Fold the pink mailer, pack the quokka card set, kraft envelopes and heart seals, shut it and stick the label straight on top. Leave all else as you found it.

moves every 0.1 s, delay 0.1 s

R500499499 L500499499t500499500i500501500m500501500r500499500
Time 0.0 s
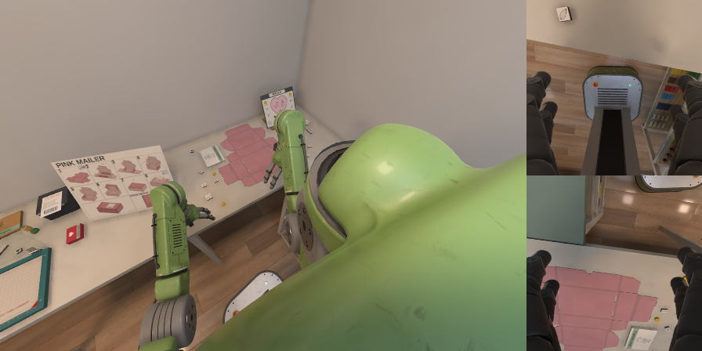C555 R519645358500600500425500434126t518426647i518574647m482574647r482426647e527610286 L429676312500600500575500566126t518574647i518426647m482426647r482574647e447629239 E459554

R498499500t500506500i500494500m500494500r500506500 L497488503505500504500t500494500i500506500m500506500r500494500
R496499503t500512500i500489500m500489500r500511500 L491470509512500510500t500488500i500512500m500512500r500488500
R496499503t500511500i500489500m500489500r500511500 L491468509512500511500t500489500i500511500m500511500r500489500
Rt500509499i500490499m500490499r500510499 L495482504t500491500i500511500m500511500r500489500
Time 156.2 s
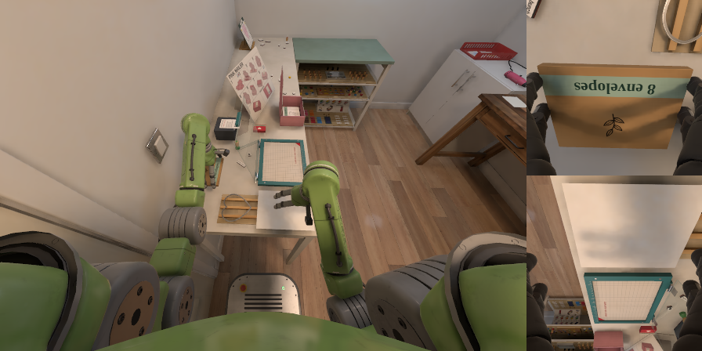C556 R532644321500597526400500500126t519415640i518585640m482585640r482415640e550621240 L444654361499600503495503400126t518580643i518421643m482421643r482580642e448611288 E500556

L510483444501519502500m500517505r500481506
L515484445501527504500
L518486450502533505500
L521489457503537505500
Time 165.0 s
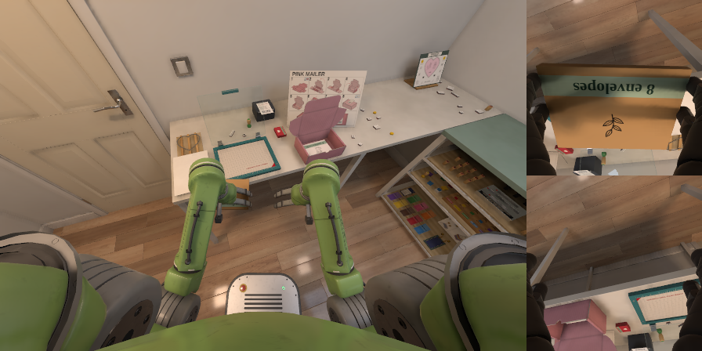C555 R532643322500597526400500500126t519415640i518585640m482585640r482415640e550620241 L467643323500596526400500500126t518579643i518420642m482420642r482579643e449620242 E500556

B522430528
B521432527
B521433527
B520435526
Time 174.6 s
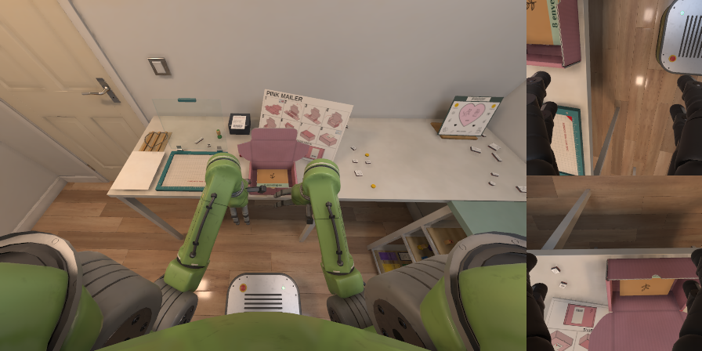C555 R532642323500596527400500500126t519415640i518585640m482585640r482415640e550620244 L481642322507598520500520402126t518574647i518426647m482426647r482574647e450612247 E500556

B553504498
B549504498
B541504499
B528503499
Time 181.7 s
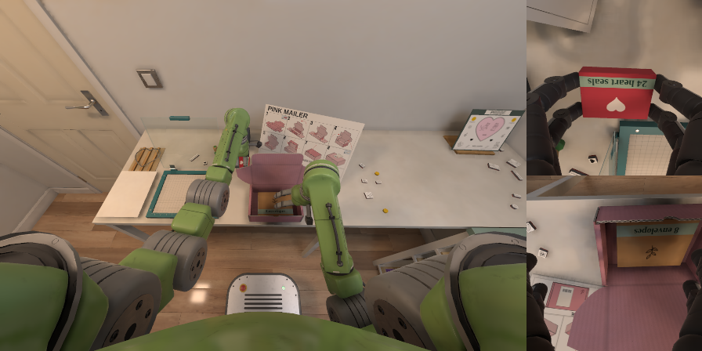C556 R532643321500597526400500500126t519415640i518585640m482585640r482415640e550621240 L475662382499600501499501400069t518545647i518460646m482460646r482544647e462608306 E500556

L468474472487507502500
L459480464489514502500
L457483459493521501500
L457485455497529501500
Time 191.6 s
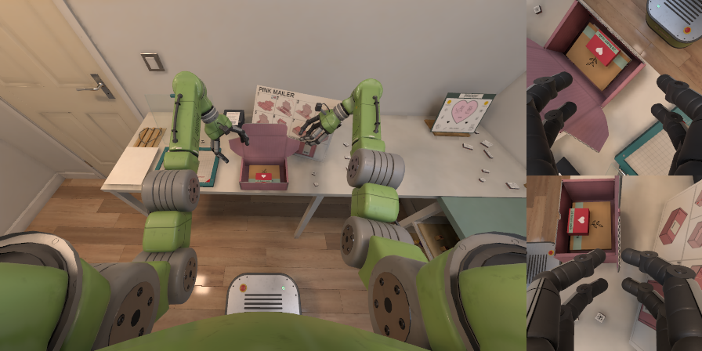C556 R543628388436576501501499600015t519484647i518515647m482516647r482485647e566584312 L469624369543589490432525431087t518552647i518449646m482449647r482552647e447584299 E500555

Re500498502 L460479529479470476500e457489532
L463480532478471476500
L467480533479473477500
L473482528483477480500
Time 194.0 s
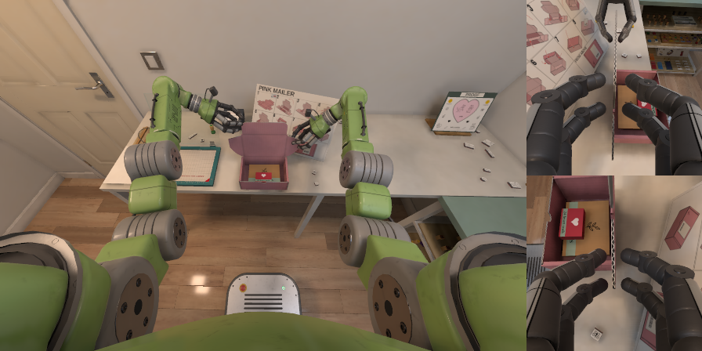C556 R536636389436576499501502600013t519485647i518515647m482515647r482485647e562587313 L475612390586550499499499400018t518518647i518484646m482484647r482517647e436580314 E500556

R496503498 L514505498t500495499i500507498m500507498r500493498
L514505498t500503502i500493503m500493503r500506503
R499501498 L513505498i500494502m500494502r500506502
L508503498
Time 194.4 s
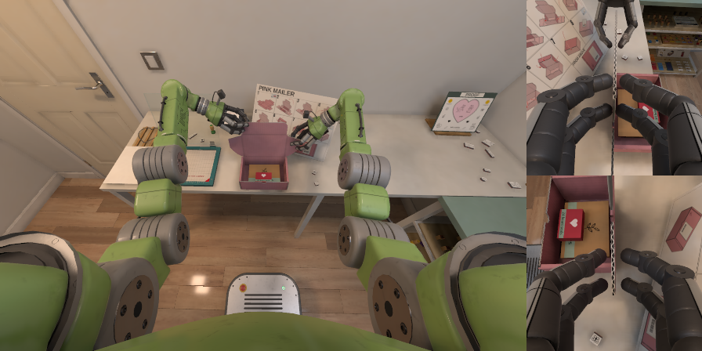C556 R535637389436576499501502600013t519485647i518515647m482515647r482485647e561588313 L481615390586550499499499400007t518513645i518490645m482490645r482510645e439583314 E500556

hold
L500499498
hold
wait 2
R501499499 L501499498
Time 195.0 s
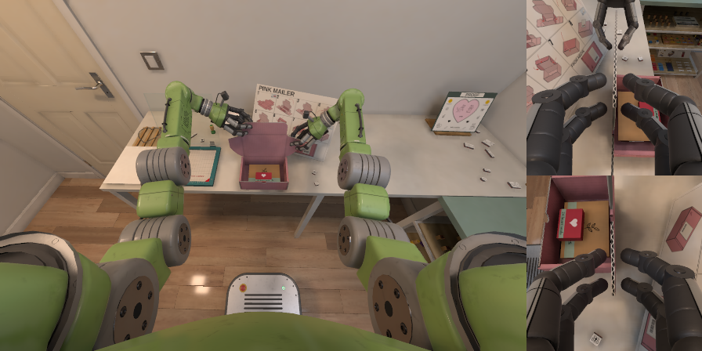C556 R535637389436576499501502600013t519485647i518515647m482515647r482485647e561588313 L483616390586550499499499400016t518516647i518484646m482484647r482516647e440584314 E500556

R502499499
hold
R500499498
hold
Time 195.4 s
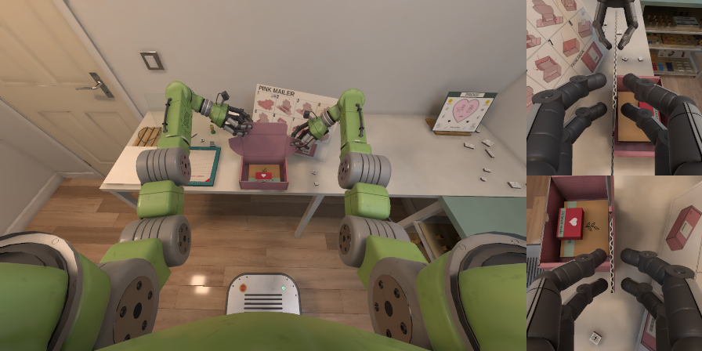C556 R535638390436576499501502600013t519485647i518515647m482515647r482485647e562588313 L483616390586550499499499400016t518516647i518484646m482484647r482516647e440584313 E500556

hold
Rt500505500i500495500m500495500r500505500 Lt500494500i500504500m500505500r500495500
hold
Rt500505500i500495500m500495500r500505500 Lt500494500i500504500m500505500r500495500
Rt500505500i500495500m500494500r500505500 Lt500494500i500505500m500505500r500495500
Rt500505500i500495500m500495500r500505500 Lt500494500m500505500r500495500
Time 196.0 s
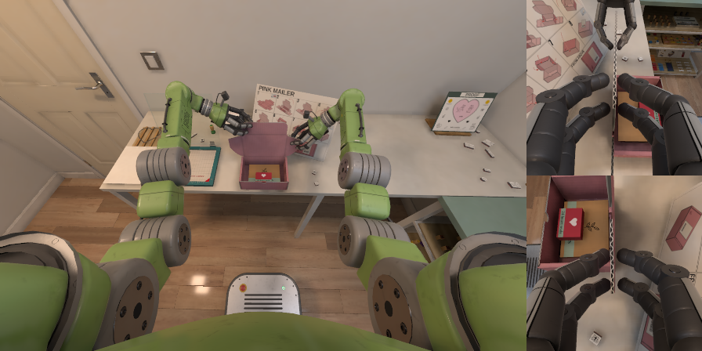C556 R535638390436576499501502600004t519490647i518510647m482511647r482489647e562588313 L483616390586550499499499400006t518510647i518487646m482489647r482511647e440584313 E500556

Rt500501500i500495500m500495500r500505500 Li500505500m500505500r500495500
Rt500505497i500494497m500494497r500506497 Lt500498499i500501499m500502499r500499499
Rt500512494i500485492m500484492r500515492 Lt500492495i500511495m500512494r500490495
Rt500518491i500476486m500476486r500524486 Lt500485492i500520490m500521489r500481490
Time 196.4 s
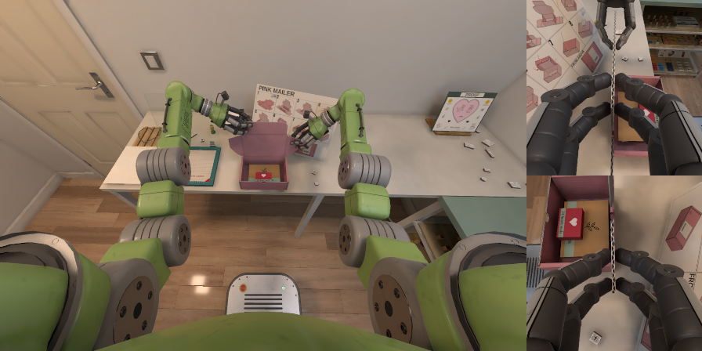C556 R535638390436576499501502600000t519492647i518507647m482507647r482492647e562588313 L483616390586550499499499400000t518507647i518490647m482491647r482507647e440584314 E500556

Rt500518490i500475485m500475485r500525486 Lt500481489i500525486m500526485r500476486
Rr500524486 Lt500482490
hold
Re500498503 L500499496507500500500e500514494
L500500491520500500500
L499502485530500499500
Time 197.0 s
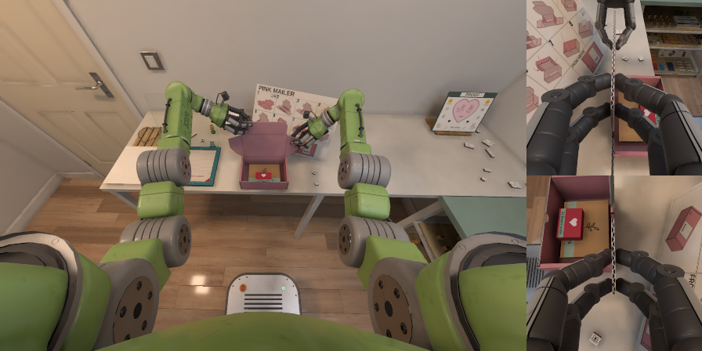C556 R535637389436576499501501600000t519494646i518507646m482506646r482493646e562588313 L484615390586550501499502400000t518505646i518492646m482493646r482506645e440585312 E500556

L499503482536501499500
L499505483538501500500
L499508485538501500500
L499509487538501499500
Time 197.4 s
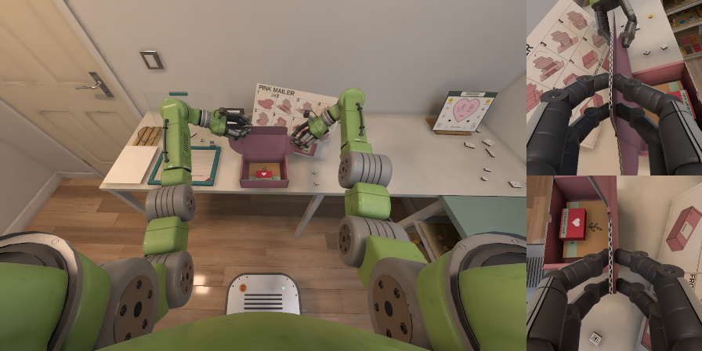C556 R535637390436576499501501600000t519493646i518506646m482506646r482493646e562587314 L484616385586545523499547412000t518503646i518490646m482494646r482507646e442604296 E500556

Ri500477487 L499511488538501499500
L499513490538500500500t500485492m500523487
L499514491538500500500
L499515493539500500500
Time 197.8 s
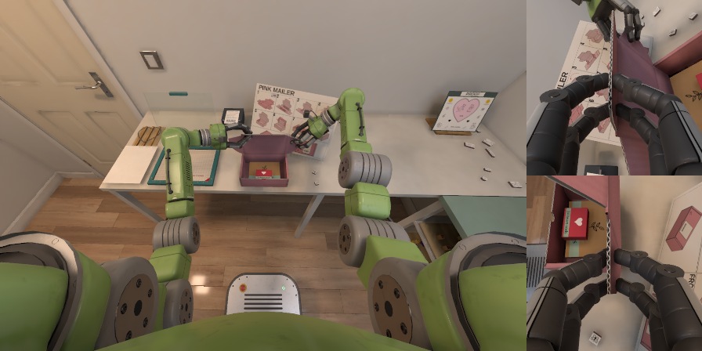C556 R535637390436577499501501600000t519493646i518506646m482506646r482493646e562587314 L484619381587526542499585448000t518503646i518490646m482494646r482507646e443619280 E500556

L499516495539501499500
L499516497538501500500
L499516499538500500500
L499517501539500499500
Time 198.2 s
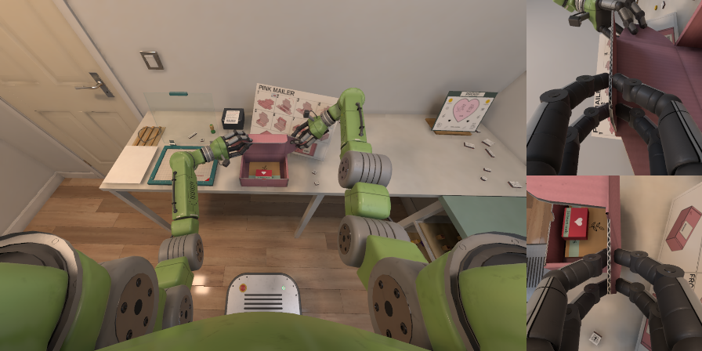C556 R535637390436577500501501600000t519493646i518506646m482506646r482493646e561587314 L484625379587501549500600499000t518503646i518490646m482494646r482507646e444629273 E500556

L499516503538500499500
L499512503529499500500
L499503500506499500500
L499495497486500500500i500527485
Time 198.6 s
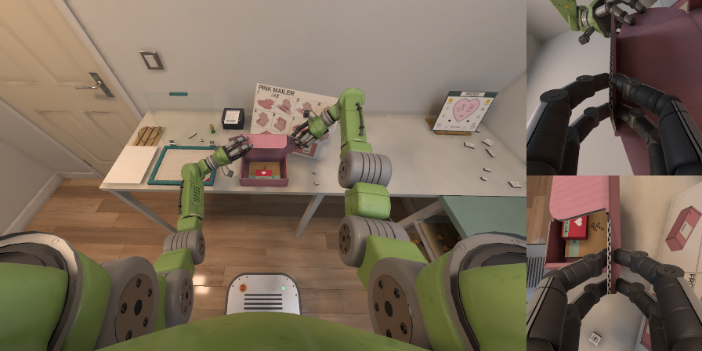C556 R535637390436577500501501600000t519493646i518506646m482506646r482493646e561587314 L483630380587476543500588547000t518503646i518490646m482494646r482507646e443632278 E500556

L499491495477500501500
L499492495479500501500
L499495497487500500500
hold
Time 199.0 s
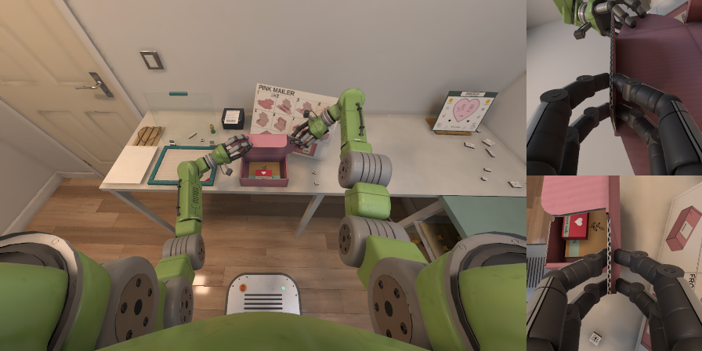C556 R535637390436576499501501600000t519493646i518506646m482506646r482493646e561587314 L483628379587488548500597525000t518504646i518491646m482494646r482507646e444632274 E500556

hold
hold
hold
L499496498489500500500t500491496i500516493m500514494r500486494
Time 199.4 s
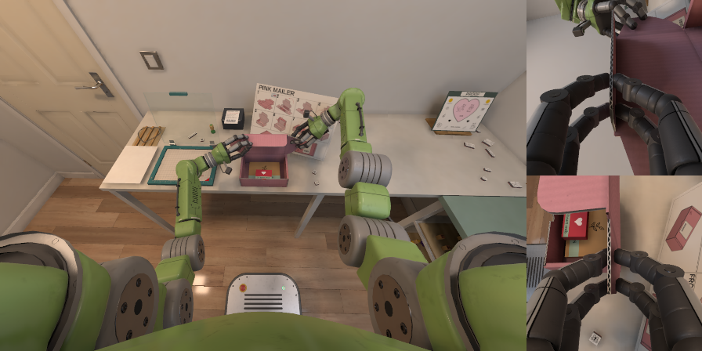C556 R535637390436577499501501600000t519493646i518506646m482506646r482493646e561587314 L483627379587490548500598521000t518504646i518491646m482493646r482507646e444631273 E500556

L499491498477500500500t500499500i500502500m500501500r500499500
L499489499472500501500t500501500i500499500m500499500r500501500
L500488500472500501500t500501499i500499499m500499499r500502499
L500488501471500500500t500502499i500499499m500499499r500502499
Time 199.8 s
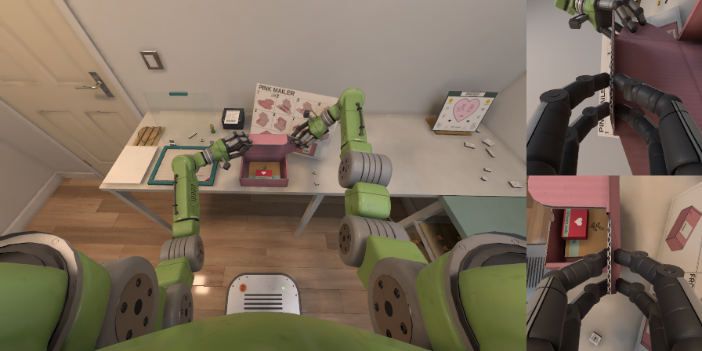C556 R535637390436577499501501600000t519493646i518506646m482506646r482493646e562587314 L483625379587502549500600496000t518505647i518489647m482491647r482508646e444629273 E500556

L499489502472500500500t500502500i500498500m500499499r500503500
L490490502476500500500t500509500i500492500m500493499r500508500
L480492501482500500500t500515500i500487500m500486499r500513501
L470494501489500500500t500515500i500487500m500485500r500514501
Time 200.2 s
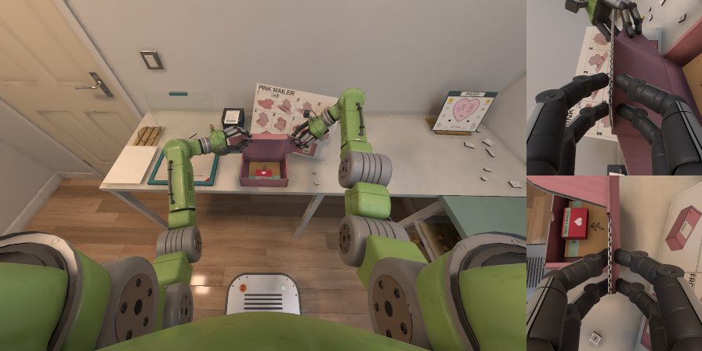C556 R535637390436576499501501600000t519493646i518506646m482506646r482493646e561587314 L482621380587521545499591458008t518509646i518486646m482488646r482511646e443623278 E500556

L465496500494500500500i500493501m500491501r500509501
L461497500496500500500i500498500
L463497500494500501500t500502500
L474497503485498505500r500501500
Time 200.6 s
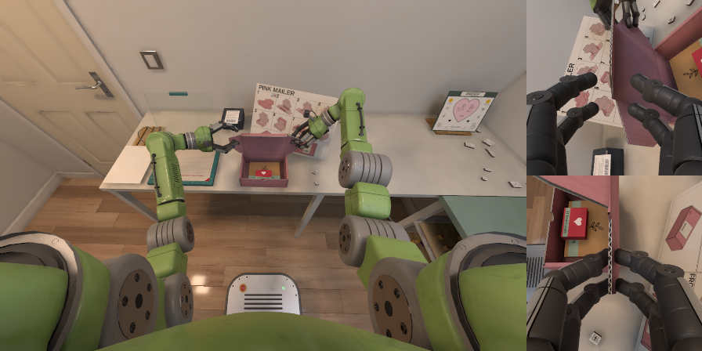C556 R535637390436577499501502600000t519493646i518506646m482506646r482493646e562587314 L468620381587526542500585448034t518524646i518474647m482475647r482524647e437619282 E500556

L486497506475496508500
L493497507470494510500
L494497507469494511500
L493497508468494512500
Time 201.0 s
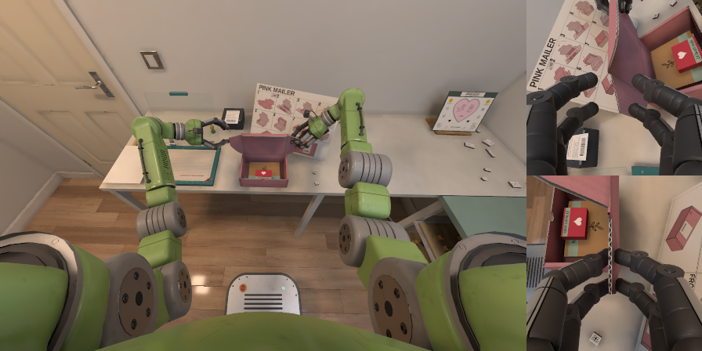C556 R535637390436577499501502600000t519493646i518506646m482506646r482493646e562587314 L460620383582546535496565424034t518525646i518475646m482475647r482525647e434610290 E500556

L493497508468494511500
L494499508468494511500
L496503509470494511500
L504514510476496509500
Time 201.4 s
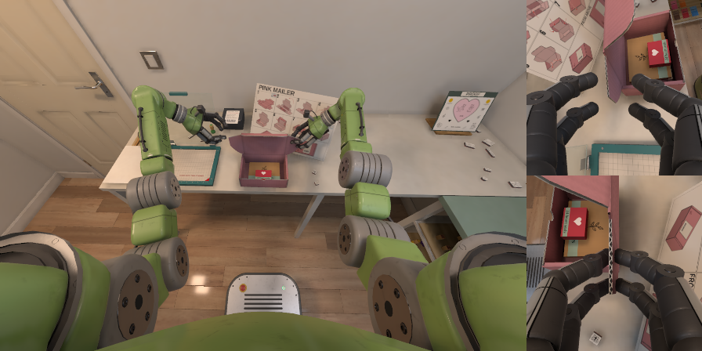C556 R535637390436577499501502600000t519493646i518506646m482506646r482493646e562587313 L457620386571569514496524403034t518525646i518475646m482475647r482525647e433592304 E500556

L512524510485497506500
L511520506493498503500
hold
hold
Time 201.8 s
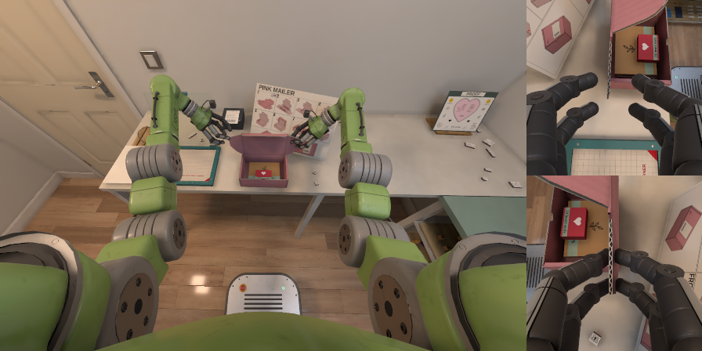C556 R535637389436577499501502600000t519493646i518506646m482506646r482493646e562587313 L460628390564577498499498400034t518525646i518475646m482475647r482525647e435582314 E500556

hold
L505505499502498500500t500495500i500505500m500505500r500495500
L510511500503497500500t500490500i500510500
L513514499503497500500t500494500i500504500m500506500r500495500
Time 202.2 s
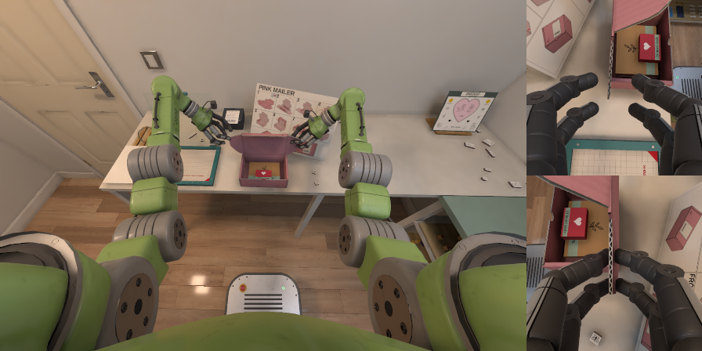C556 R535637390436577499501502600000t519493646i518506646m482506646r482493646e562587313 L460629390564577500500500400032t518524646i518476646m482476647r482524647e436584314 E500556

L513512499504497500500t500496500i500505500m500506500r500495500
Rt500518490i500478488 L512513499504497500500t500498500i500503500m500506500r500495500
L511512499503497499500t500496499i500506498m500506498r500494498
L507508499502498499500t500499500i500502500m500502500r500498500
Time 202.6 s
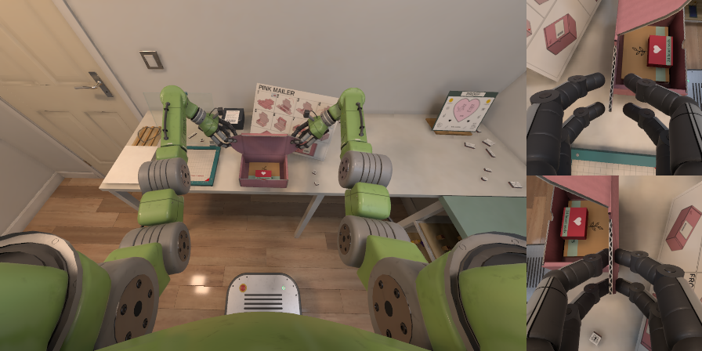C556 R535637389436576499501502600000t519493646i518506646m482506646r482493646e562587313 L465635391564577506504504400017t518516646i518483646m482483647r482517647e439592310 E500556

Lt500496499i500506498m500507498r500494498
Lt500492497i500512495m500513495r500487495
Lt500501501i500499501m500498501r500501501
hold
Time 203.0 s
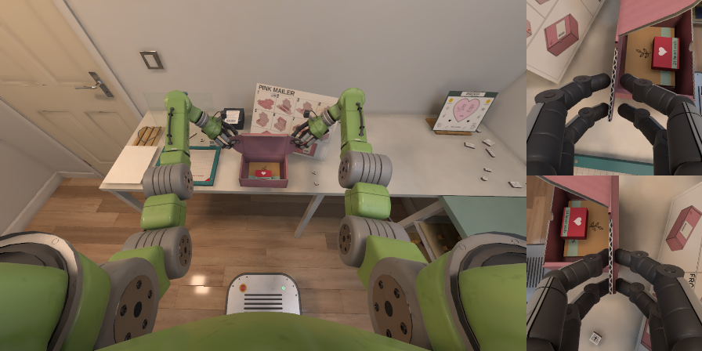C556 R535637390436576499501502600000t519493646i518506646m482506646r482493646e562587313 L467637391564576509506506400004t518511645i518491644m482491645r482510644e439594309 E500556

Rt500521488i500474484m500472483r500528482 Lt500501501i500499502m500500501r500500501
Rt500523486i500470481m500469480r500531479 Lt500488495i500516493m500518492r500483493
Rt500524486m500468479r500532479 Lt500498500i500501500m500501500r500499500
L500499498t500501502i500498502r500504502
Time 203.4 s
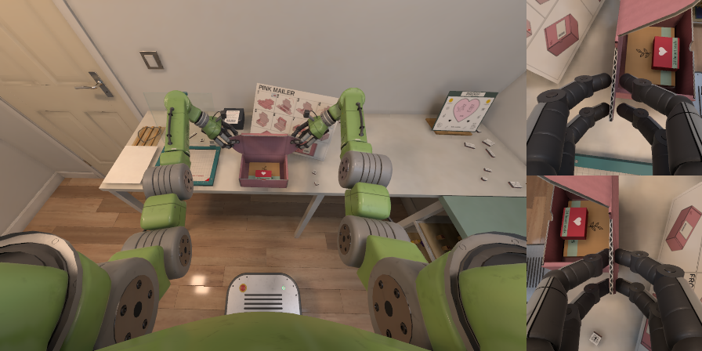C556 R535637390436576499501502600000t519493646i518506646m482506646r482493646e562587313 L467637391564576509506506400001t518510645i518492645m482492645r482508645e439594309 E500556

Lt500495498i500508497m500510496r500491496
Lt500484492i500524488m500525488r500476488
Lt500479488i500531481m500532481r500469481
Li500528482m500529482
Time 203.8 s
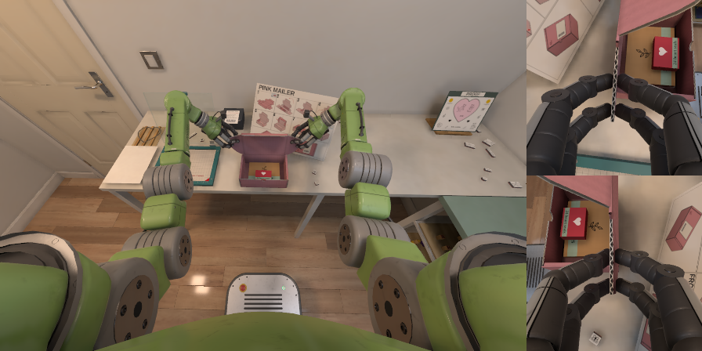C556 R535637390436576499501501600000t519494646i518506646m482506646r482493646e562587313 L467637391564576508506506400000t518508645i518494645m482493645r482507645e439594309 E500556

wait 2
R500499498500502500500 L500499498500499500500
R500500495502511500500 L500499495499493500500e501511491
R500500491504520500500 L501499492498486499500e503518482
R499500487503525501500 L502499488498481498500e504523477
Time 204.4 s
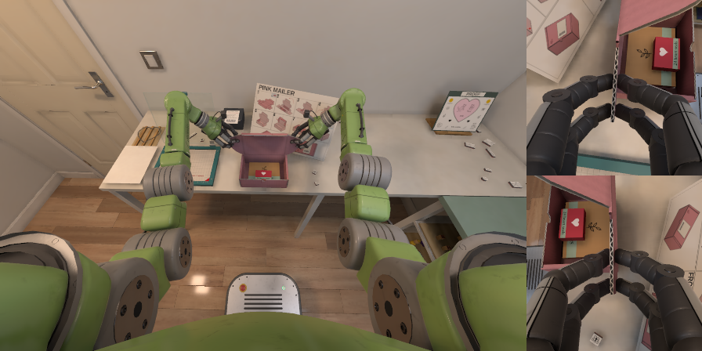C556 R535637389436576504507501600000t519494646i518506646m482506646r482493646e561590310 L467637390564576510510505401000t518507645i518495644m482494645r482506644e440596307 E500556

R498500486501526502500e492530459 L503499487498478497500
R496501487499526503500e491527462 L504501487498476496500
R494501488498526504500e490523465 L505501489498475495500
R493501489498526505500 L506501489498475495500
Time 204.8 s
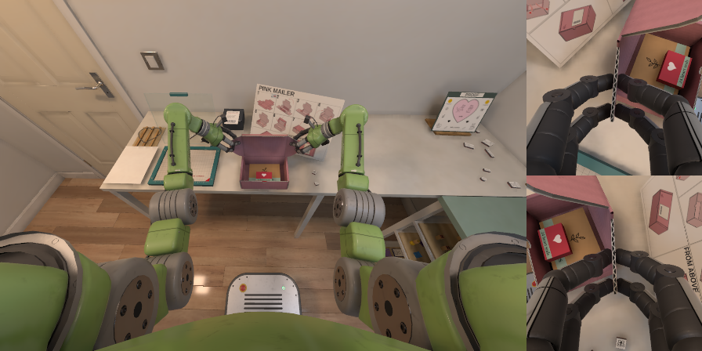C556 R534638386440575528542499591000t518494646i518506646m482506646r482494645e558603293 L468638387560575527539502408000t518508645i518495644m482493645r482506644e442607296 E500556

R492502489499525506500i500469480 L507501489499475494500
R490502489500525507500 L509502489500475493500r500472483
R489503489501525507500 L510503489501476492500
R489503490502525507500 L510503490502476492500
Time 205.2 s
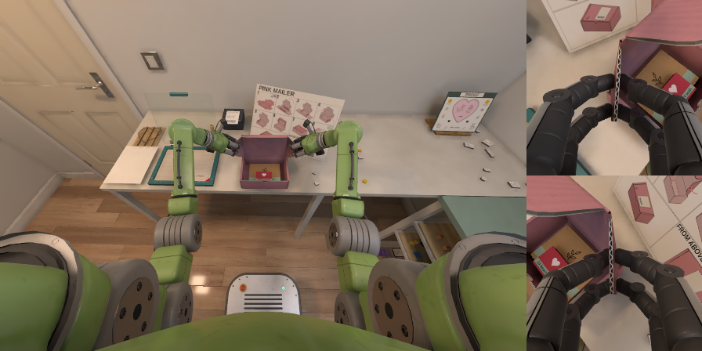C556 R532638382449572548571504570000t518493646i518506646m482506646r482494645e554610278 L470638383552572546569497428000t518508645i518495644m482493644r482506644e446615281 E500556

R489503491503525508500 L511503491503476492500
R488503491504524509500 L511503491504476491500
R487504492504524509500 L512503492504476490500
R487504493505524509500 L512504492505476490500
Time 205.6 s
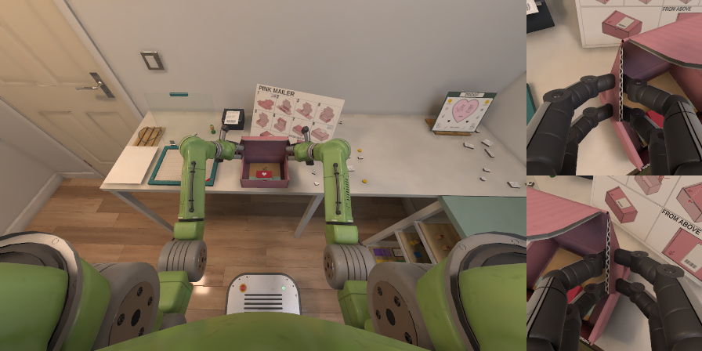C556 R529639379463565566591510541000t518493646i518506646m482506646r482494646e550616263 L474639380540566564589490455000t518508645i518495644m482494644r482506645e450621266 E500556

R487504494506524510500 L512504493506476490500
R489505493509520509500 L511505493509481491500
R492508491513510507500 L507508491513491493500i500526484r500470481
R496511489515501504500 L503511489516499496500
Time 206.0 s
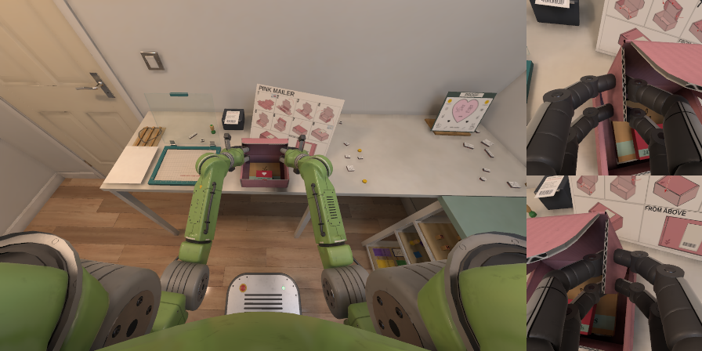C556 R525640377480555581597520511000t518493646i518506645m482506646r482493646e548619251 L477640378524556580597480485000t518508645i518495644m482494644r482507645e452625255 E500556

R498512488516497502500 L502513488517502498500
R498513488517497501500 L502513489517503498500
R497514489517497501500 L501514490517504498500
R496514490517496500500 L501515490517504498500
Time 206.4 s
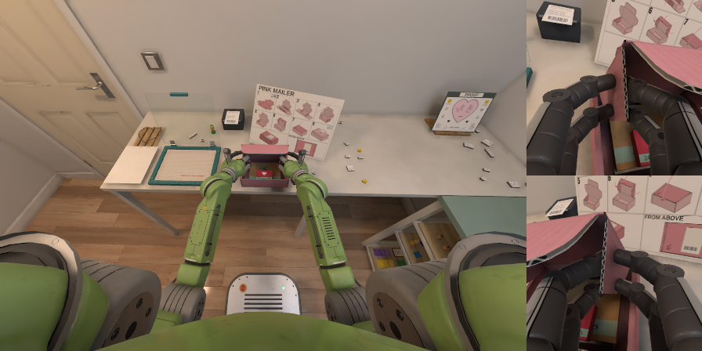C556 R524644373479536591597520515000t518493646i518506645m482506646r482493646e550624240 L478644374525536590596480481000t518508645i518495644m482494644r482507645e450630243 E500556

R497515491517496500500 L502516491517504499500
R497515493516497500500t500525485i500470481m500469480r500533477 L502516493516503499500
R497512495512497500500 L502513495513502499500t500479488m500527483r500469479
R497509497509497500500 L502510496509502500500
